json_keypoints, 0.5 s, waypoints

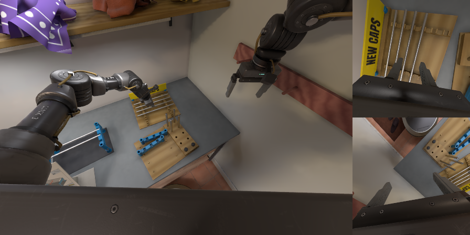R 495 -255 440, 0 0 -100, 0 100 0, 110. L 715 193 132, 38 -9 -92, -85 -42 -31, 44. Base. Head 1 54. Camera 144 2 774, 57 1 -82, 2 -100 0
{"right": {"points": [494.8, -254.4, 560.2, 495.6, -319.6, 440.3, 495.3, -189.6, 440.1]}, "left": {"points": [669.6, 204.1, 242.4, 688.0, 179.4, 122.0, 742.7, 206.6, 142.0]}, "base": [0.0, 0.0, 0.000], "head": [0.025, 0.950]}

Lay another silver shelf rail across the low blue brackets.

{"right": {"points": [494.6, -254.2, 560.3, 495.3, -319.3, 440.4, 495.0, -189.3, 440.3]}, "left": {"points": [693.8, 167.1, 242.5, 715.1, 143.3, 122.5, 769.5, 169.8, 144.0]}}
